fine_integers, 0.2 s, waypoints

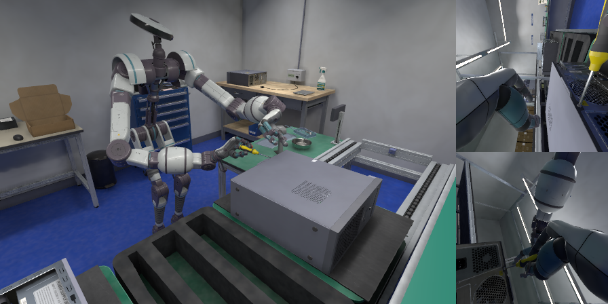R 819 -31 1012, 96 -17 21, -3 69 72, 7, tips 21 38 153, 24 74 155, 9 56 78. L 1011 -59 1109, 83 -30 -48, 15 93 -32, 24, tips 21 -27 153, 22 -89 155, 9 -54 93. Base. Camera 1519 -888 1496, -63 66 -41, 72 69 -1
81923,-3088,101216,6610,12171,5480,700,2116,3787,15295,2386,7414,15456,907,5639,7837,101123,-5917,110943,-312,20967,-4421,2392,2135,-2732,15333,2203,-8884,15469,870,-5444,9286,0,0,0

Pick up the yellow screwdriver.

82304,-2925,101344,10769,10681,8582,0,2693,7487,13793,3052,4027,13932,908,5608,7876,101267,-5799,110882,-333,20982,-4439,2366,2147,-2759,15341,2181,-8875,15467,861,-5404,9266,4,6,1
